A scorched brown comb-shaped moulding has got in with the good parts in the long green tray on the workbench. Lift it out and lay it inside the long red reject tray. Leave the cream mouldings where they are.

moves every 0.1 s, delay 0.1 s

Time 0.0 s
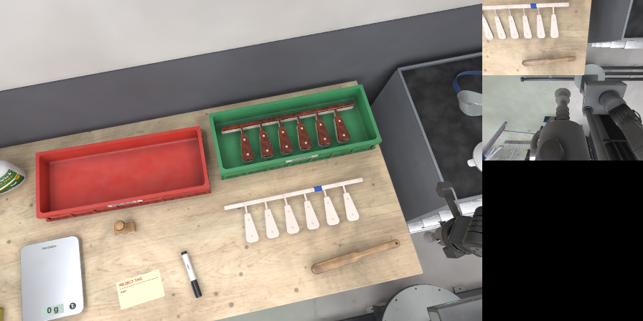C571 R604713280494599510591501541040e677701238

hold
R500498500
R500493500e500493500
R500487500e501485500
R500481500e500480500
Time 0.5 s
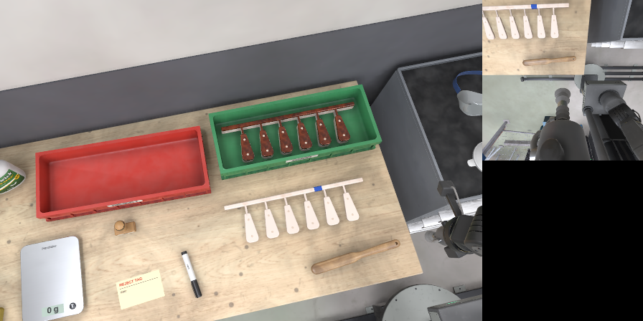C571 R604710280494599510591501542040e677700238

R500476500e498480501
R500474500e497481502
R500477500e498481501
R500480500e500480500
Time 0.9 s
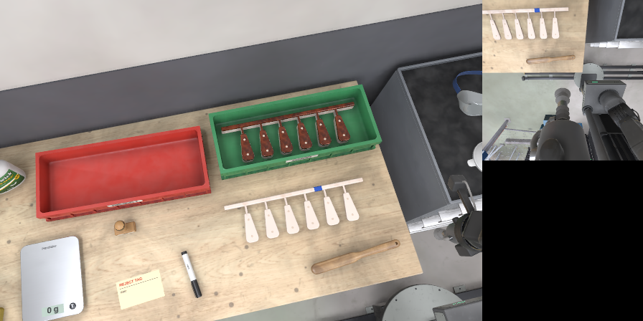C571 R604700280494599510591501541040e676691238

R500481500e500480500
R500480500e500480500
R500480500e500480500
R500481500e501480499
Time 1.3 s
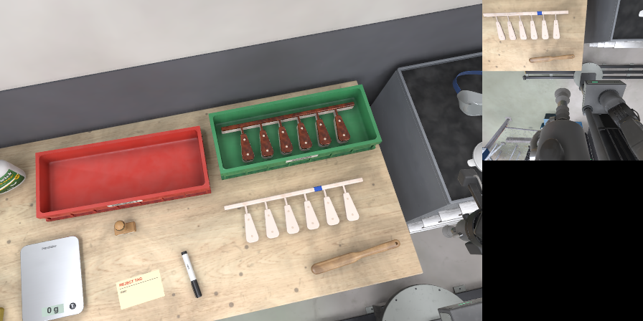C571 R604691280494599510591501542040e676683238

R500481500e500480499
R500480500e500480500
R500480500e500480500
R500482500e501479500
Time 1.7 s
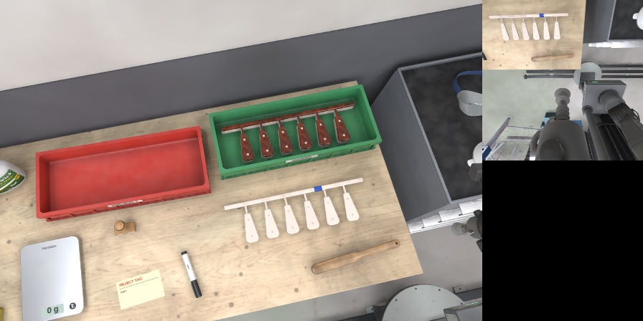C571 R604682280494599510591501542040e676674238

R500487500e504478498
R500493500e503486498
hold
hold
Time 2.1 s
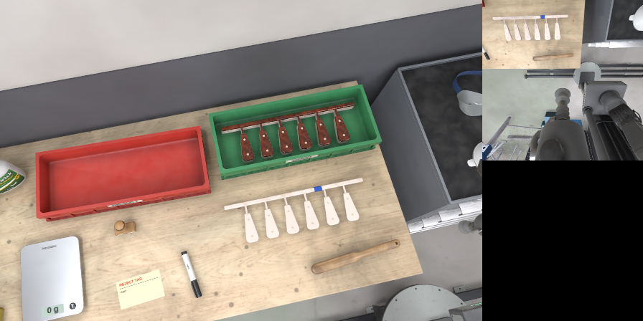C571 R605678280494599510591501541040e677665238

hold
R500500500
hold
B500503500
B500509499
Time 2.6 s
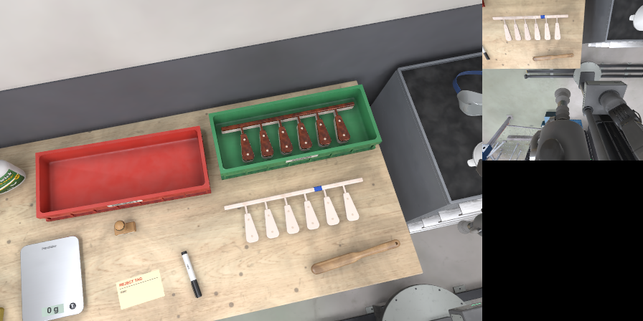C571 R604678280494599510591501542040e677666238

B500518497
B500527496
B500536495
B500543494
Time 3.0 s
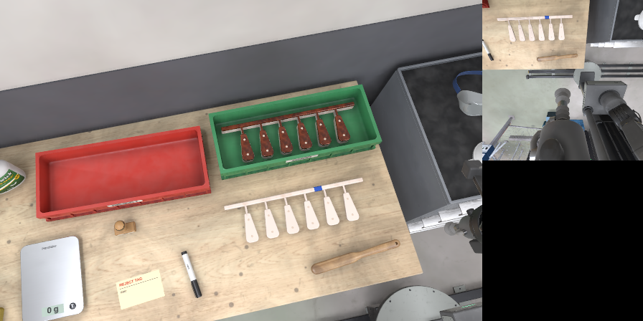C571 R596678279494599510591501541040e670666236

B500549494
B499554493
B498559492
B499563491
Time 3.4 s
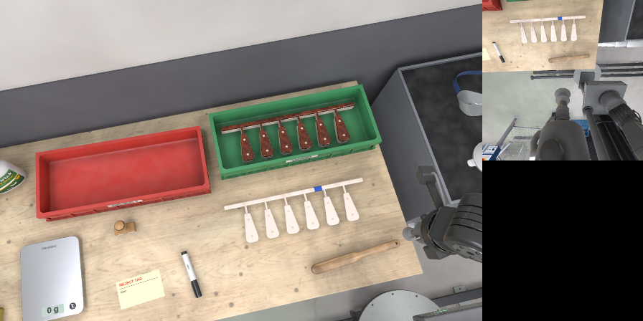C571 R576678277494599510592501539040e650666233

B499567491
B497568491
B496569490
B496568490
